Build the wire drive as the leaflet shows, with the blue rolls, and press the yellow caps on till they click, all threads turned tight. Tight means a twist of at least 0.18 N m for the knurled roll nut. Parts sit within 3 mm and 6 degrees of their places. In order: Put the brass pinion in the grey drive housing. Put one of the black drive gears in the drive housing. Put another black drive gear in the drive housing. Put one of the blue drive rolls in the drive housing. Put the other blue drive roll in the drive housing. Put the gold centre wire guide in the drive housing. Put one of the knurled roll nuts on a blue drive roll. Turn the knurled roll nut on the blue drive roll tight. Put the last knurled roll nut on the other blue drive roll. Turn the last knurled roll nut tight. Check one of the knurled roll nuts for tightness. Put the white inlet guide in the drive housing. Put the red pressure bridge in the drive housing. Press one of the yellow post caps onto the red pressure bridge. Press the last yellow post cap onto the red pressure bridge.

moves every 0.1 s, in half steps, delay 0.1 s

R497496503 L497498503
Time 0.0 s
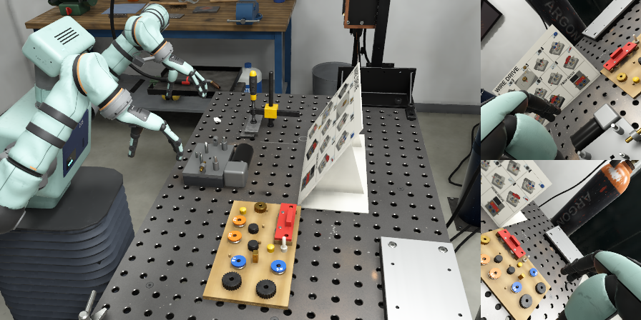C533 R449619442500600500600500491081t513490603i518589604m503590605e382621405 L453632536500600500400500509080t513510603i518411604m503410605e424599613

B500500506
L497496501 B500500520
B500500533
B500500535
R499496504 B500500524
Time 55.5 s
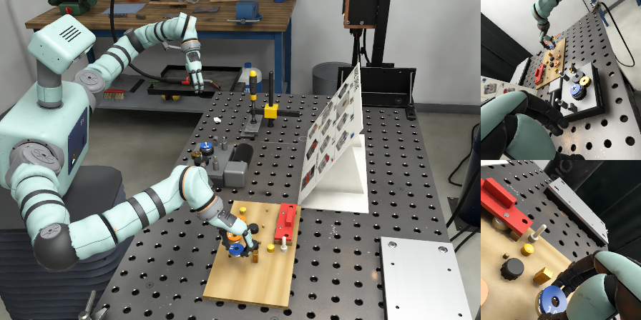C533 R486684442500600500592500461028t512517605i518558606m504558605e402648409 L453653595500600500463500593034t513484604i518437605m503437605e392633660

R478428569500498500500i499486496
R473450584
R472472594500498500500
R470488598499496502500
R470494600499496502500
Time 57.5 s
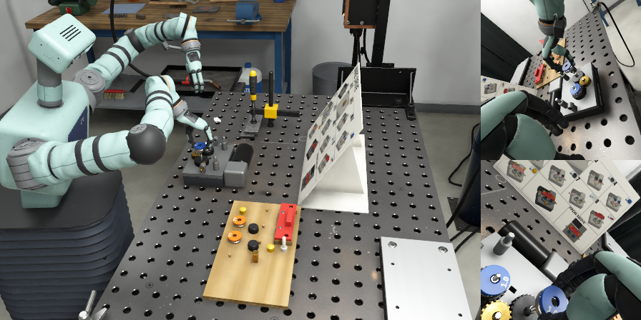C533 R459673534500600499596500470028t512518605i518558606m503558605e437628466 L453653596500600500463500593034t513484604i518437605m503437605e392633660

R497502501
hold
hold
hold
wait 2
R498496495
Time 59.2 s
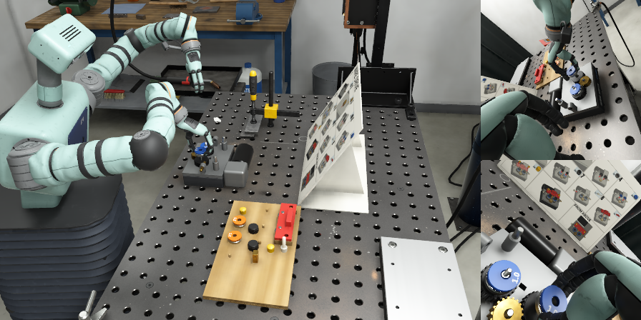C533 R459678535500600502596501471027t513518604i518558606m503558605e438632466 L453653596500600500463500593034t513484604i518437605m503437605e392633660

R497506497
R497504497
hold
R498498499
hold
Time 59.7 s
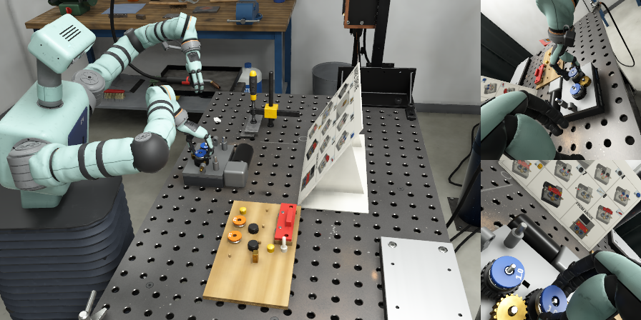C533 R459679535500600502596501471027t513518604i518558606m503558605e438634466 L453653596500600500463500593034t513484604i518437605m503437605e392633660

hold
R497506497
R497514497
R499510497
Rt501520495m501494498
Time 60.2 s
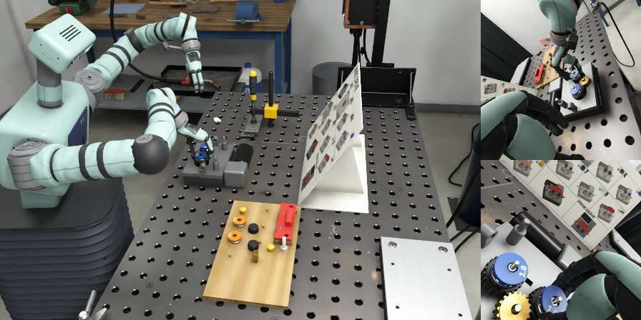C533 R459682535500600502596500471027t513518604i518558606m503558605e438635466 L453653596500600500463500593034t513484604i518437605m503437605e392633660

R496498499
hold
Rt501515497i499489498m500496499
Rt501505499i499496499m500498499
R499496497t500499500i500501500m500501500
Ri500501500m500501500
R498492499t500499500i500502500m500502500
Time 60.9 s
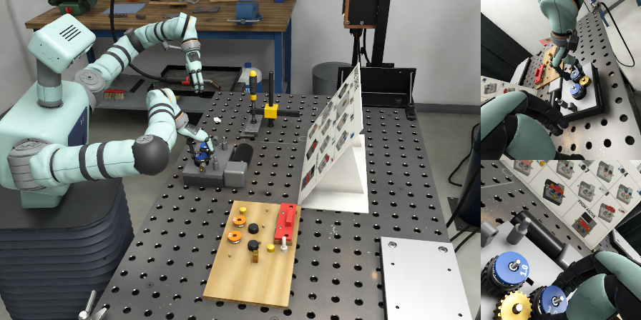C533 R459682535500600502596500471030t513516604i518559606m504558605e438635466 L453653596500600500463500593034t513484604i518437605m503437605e392633660

R496480499t500498500i500502500m500503500e500500500
R498464495t500495500i500507500m500506500
R503444486t500494500i500508500m500507500
R508434471t500497500m500506500
R520456441500498500500i499502499e489498445
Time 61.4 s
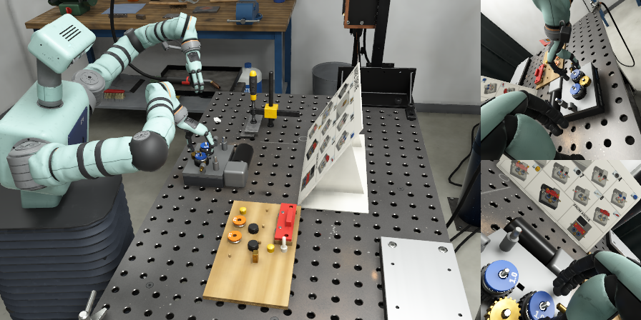C533 R460674534500600502596500471041t512511605i518566606m504565605e437631464 L453653596500600500463500593034t513484604i518437605m503437605e392633660

R532482414e487530421
R539496401500498500500e481540415
R537498401498496499500e475540419
R536498402e471540424
R535496404498498499500e469538432
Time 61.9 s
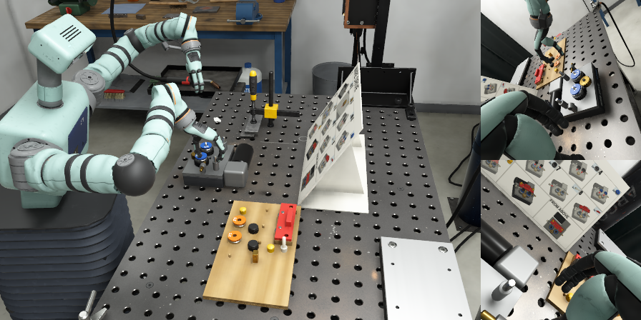C533 R469669512500600502596501473045t512510604i517568605m504568605e432636444 L453653596500600500463500593034t513484604i518437605m503437605e392633660

R535496404498498499500
R537498405498498499500
R538498403498498499500
R536498402498498499500
R535496404498498499500
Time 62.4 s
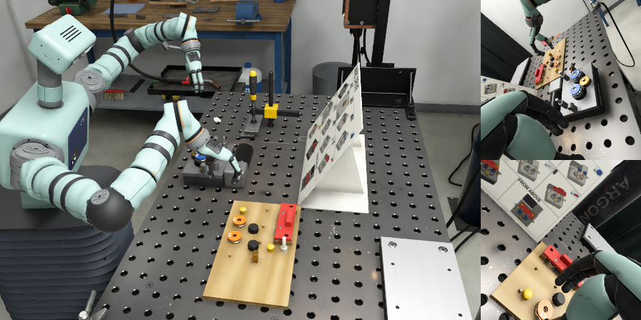C533 R479669485500600501597501475045t512510604i517568605m504568605e422644426 L453653596500600499463500593034t513484604i518437605m503437605e392633660

R535498404498498499500
R535498404498498499500e471522473
R535498406498498499500
R532510414498498499500
R528524425
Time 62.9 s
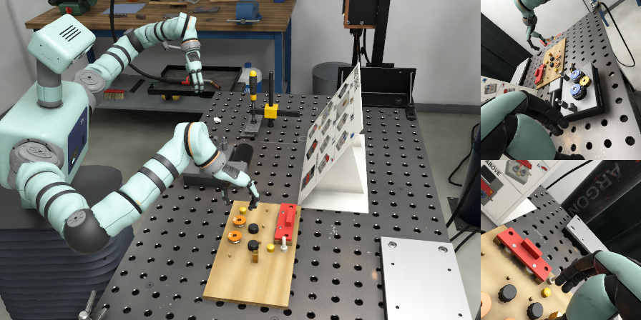C533 R490669458499600500597501478045t512510604i517568605m504568605e413648417 L453653596500600500463500593034t513484604i518437605m503437605e392633660

R523534440
R515542457
R511544470
R508538477
R503520486
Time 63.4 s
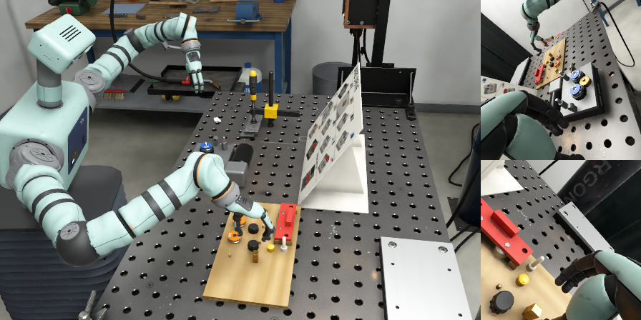C533 R496680443499600500598501478045t512510604i517568605m504568605e409653414 L453653596500600500463500593034t513484604i518437605m503437605e392633660

hold
hold
hold
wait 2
R499496504
hold
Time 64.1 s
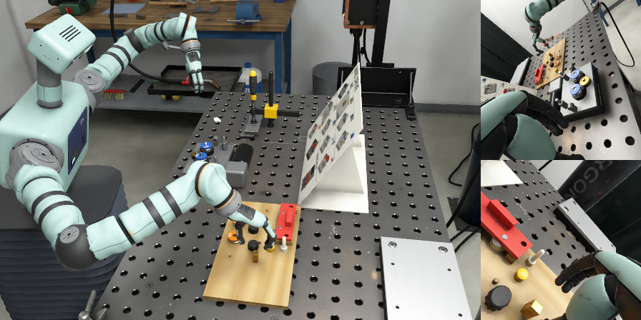C533 R497682441500600500598500478045t512510604i517568605m504568605e408655414 L453653596500600500463500593034t513484604i518437605m503437605e392633660

hold
hold
R497516501501498498500t500506500i500494500m500495500
R500534500501496498500t500511500i500489500m500489500
R499538497t500505500i500497500m500499500
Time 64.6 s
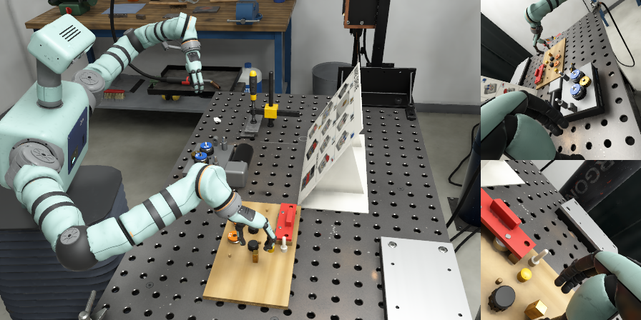C533 R497685441500600500598500479039t512513605i517565605m504565605e408655414 L453653596500600500463500593034t513484604i518437605m503437605e392633660

R498532499t500501500i501500500m500499500
R497518501t500504500i500497500m500496500
Rt501506499m500496500
Rt500501500i500499500m500499500
Rt500501500i500499500m500499500
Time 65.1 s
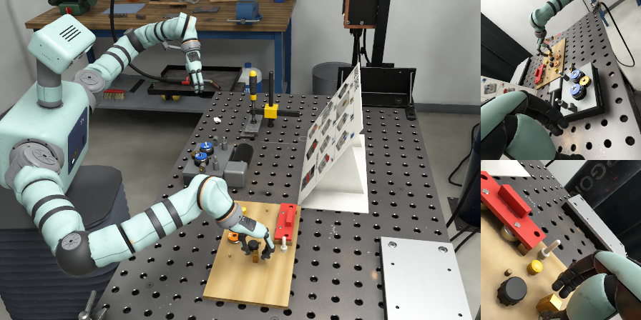C533 R497691441500600500598500480025t513521604i517558605m504559605e407659414 L453653596500600500463500593034t513484604i518437605m503437605e392633660

Rt500507498i500496499m500497499
Rt500504500i500496500m500495500
Rt500503500i500497500m500496500
Rt500501501i500497501m500496501
Rt500502500i500497500m500495500
Rt500503500i500496500m500495500
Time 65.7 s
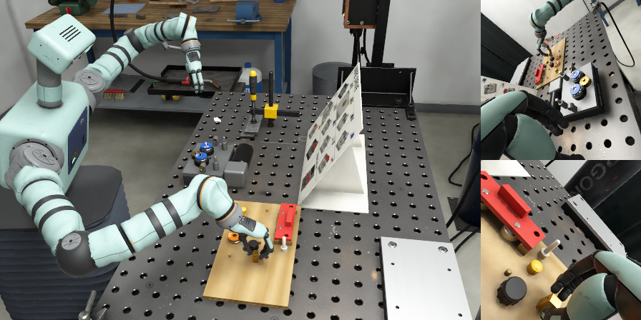C533 R497691441500600500598500480017t513525604i518554605m504554605e407659414 L453653596500600500463500593034t513484604i518437605m503437605e392633660

Rt500504500i500495500m500495500
Rm500495500
Rt500499500i500495500m500499500
Rt500503499i500498499m500499499
Rt501509497i500496498m500498498
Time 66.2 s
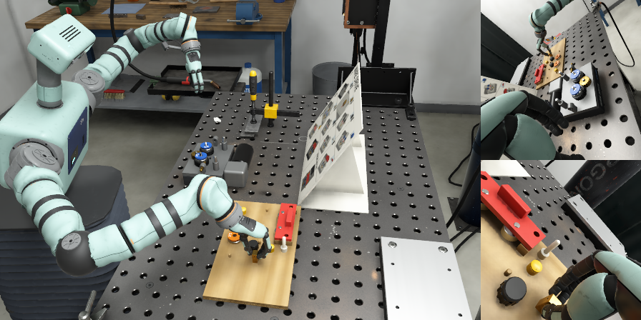C533 R497691441500600500598500480010t513527605i518549606m504549606e407659414 L453653596500600500463500593034t513484604i518437605m503437605e392633660

Rt501515495i500494497m500496498
R498494499i500493497
R497476501
R496454505t501512496m500495498
R490432522
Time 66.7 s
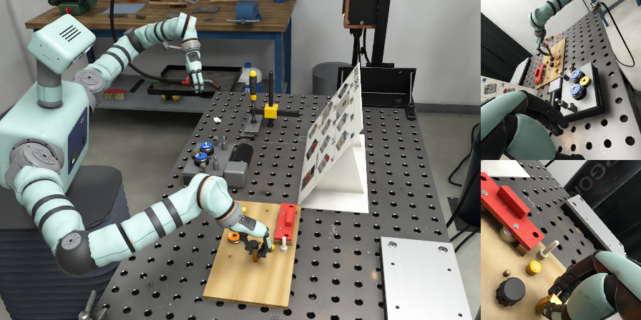C533 R497690441500600500598500480007t513529604i518549605m504549605e408658414 L453653595500600500463500593034t513484604i518437605m503437605e392633660

R484418539
R482410551
R479414560
R474434576
R469456589
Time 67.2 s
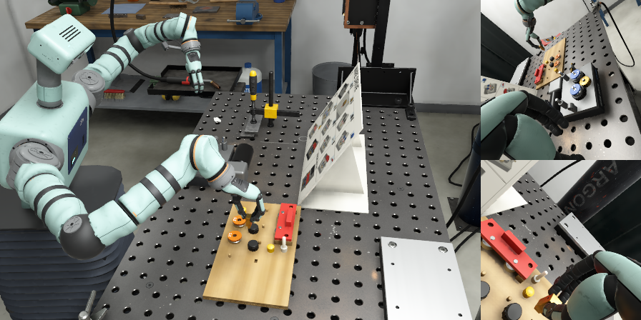C533 R494669452501600500598499480007t513529604i518549605m504549605e412649416 L453653596500600500463500593034t513484604i518437605m503437605e392633660

R467476594
R466490598
R465496600
R464498602
R464496602501498503500
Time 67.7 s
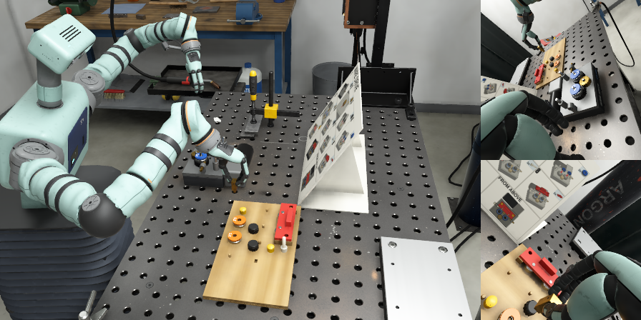C533 R485663479501600500598499480007t513529604i518549605m504549605e421643425 L453653596500600500463500593034t513484604i518437605m503437605e392633660

R465496600
R465496600e540486567
R465496600
R465498600
R466498598500498500500
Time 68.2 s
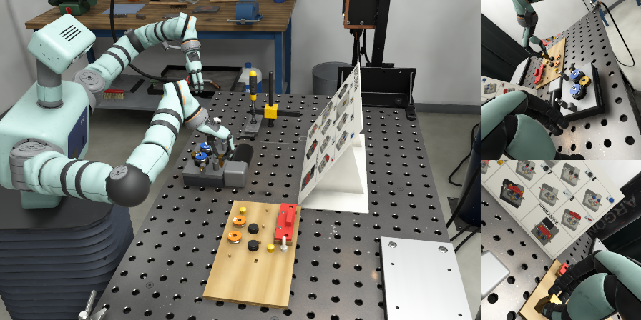C533 R476663507500600500598500480007t513529604i518549605m504549605e431636442 L453653596500600500463500593034t513484604i518437605m503437605e392633660

R465502594
R467508588e520494577
R472522573
R480538557
R484542541
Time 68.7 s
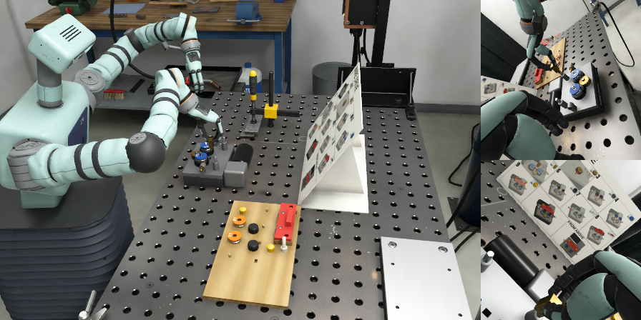C533 R468667533500600499598500481007t513529604i518549605m504549605e437631463 L453653596500600500463500593034t513484604i518437605m503437605e392633660

R486540527
R490530518
R494520513
R495512507
R497506503
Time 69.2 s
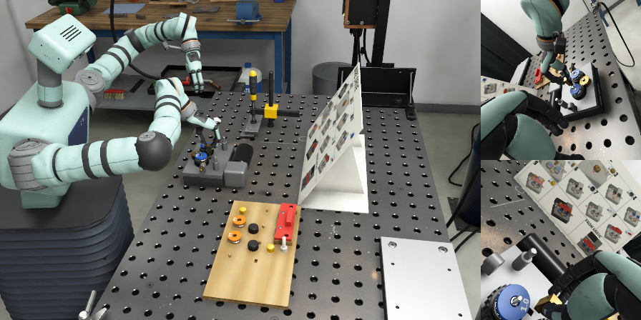C533 R465677541500600499598500481007t513529604i518549605m504549605e439636471 L453653596500600500463500593034t513484604i518437605m503437605e392633660

hold
hold
R497496497
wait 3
R497496497
R498496495
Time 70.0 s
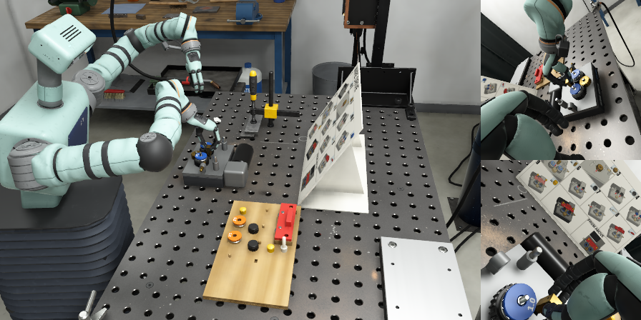C533 R465678542500600500598500481007t513529604i518549605m504549605e439637471 L453653596500600500463500593034t513484604i518437605m503437605e392633660

hold
hold
hold
R496502499498498499500e502516507
R498506499496498499500
R498506499
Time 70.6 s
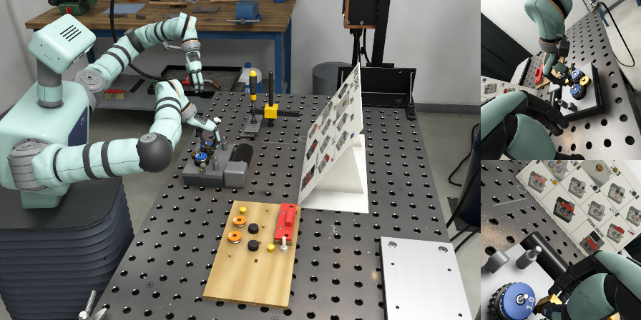C533 R465678541500600499598500482007t513529604i518549605m504549605e439638471 L453653596500600500463500593034t513484604i518437605m503437605e392633660

R498506499
R496506499
R497504497
hold
R498498499
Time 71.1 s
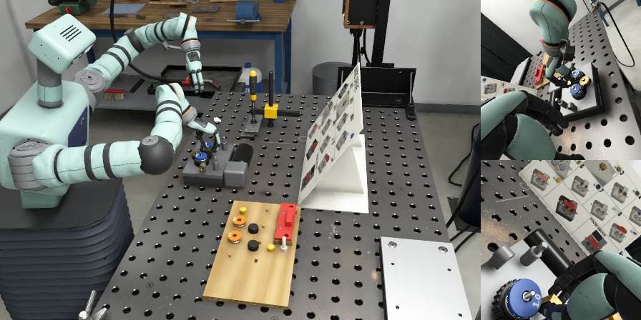C533 R465681541500600498598499482007t513529604i518549605m504549605e439640471 L453653596500600500463500593034t513484604i518437605m503437605e392633660

hold
Rt502512496i499492497
hold
R497502497
R497506497
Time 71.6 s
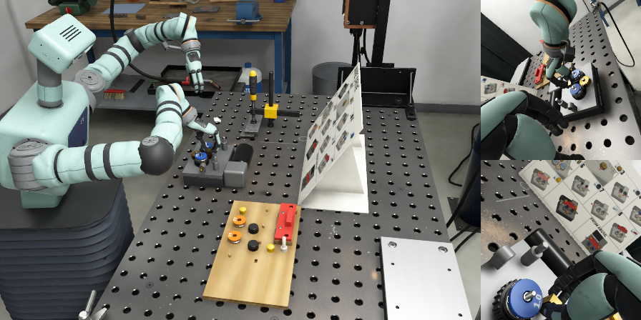C533 R465681542500600498598499482007t513529604i518549605m504549605e439640472 L453653596500600500463500593034t513484604i518437605m503437605e392633660

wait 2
Rt501509497i499494498m500496498
Rt500503499i500498499m500499499
R498496499t500499500i500501500m500501500
R498492499t500499500i500501500m500501500
R496476499t500498500i500502500m500502500
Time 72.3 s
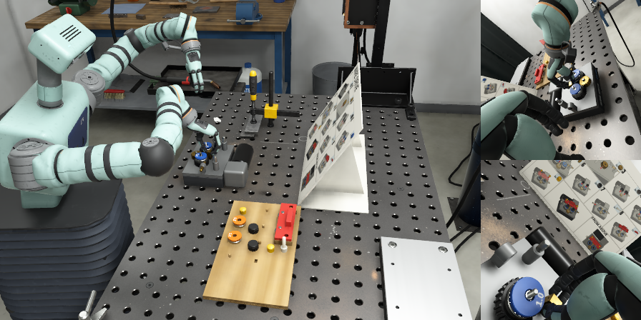C533 R465682541500600498598499482009t513528604i518550605m504549605e439640472 L453653596500600500463500593034t513484604i518437605m503437605e392633660

R498458495t500498500i500502500m500503500
R503442480500502500500t500494500i500506500m500507500
R509436461500504500500i500507500m500508500
R519458433500512500500e492484451
R530484409500520500500t500498500e491502435
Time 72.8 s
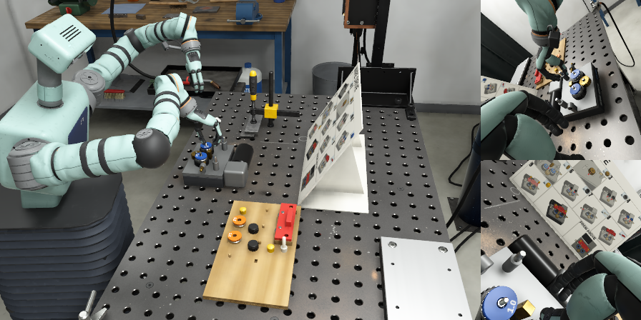C533 R466671538500600498598499481021t513522604i518556605m504556605e438632468 L453653596500600499463500593034t513484604i518437605m503437605e392633660

R534496397500522500500t500498500e486506425
R534496395500522500500e483506433
R532496397500524500500i500501500e480506436
R531496399500524500500e479510440
R531498399500522500500e477514443
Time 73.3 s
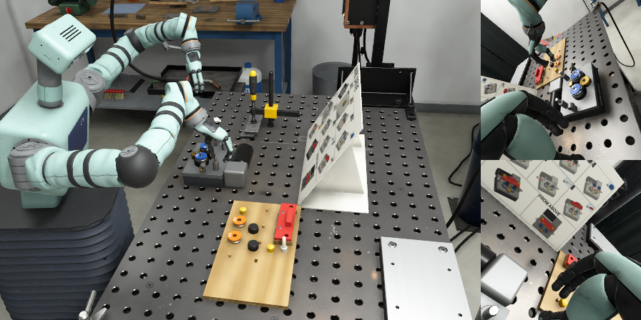C533 R476669510500600499592500461026t513520604i518558605m504559605e433632448 L453653596500600499463500593034t513484604i518437605m503437605e392633660

R534498397500522500500e476514447
R534496395501524498500e476512454
R532496397499524497500
R531498399498522499500
R532500401500522500500
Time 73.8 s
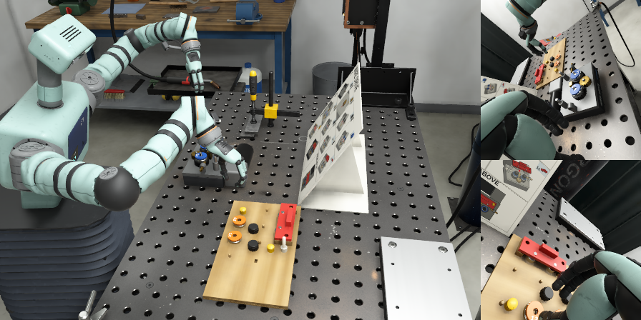C533 R485669482500600499581500442027t513520604i518559605m504559605e426635433 L453653596500600499463500593034t513484604i518437605m503437605e392633660

R530508407501520498500
R527518416501516498500
R519534433498510499500
R513544450498504499500
R511544463
